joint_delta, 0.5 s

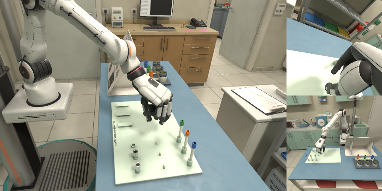R joints 37 16 102 -2 28 -19, 600 -369 77, 0 -5 -100, 86 -50 3, 16, tips 21 38 177, 21 90 178, 9 62 106, -14 57 94, -30 55 84. Torso joints 450. Base. Camera 440 -939 541, 15 84 -52, 99 -16 4

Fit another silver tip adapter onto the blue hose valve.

R544508508123505866497t500504500i500501500m500500499r500501500l500500500 B500500500
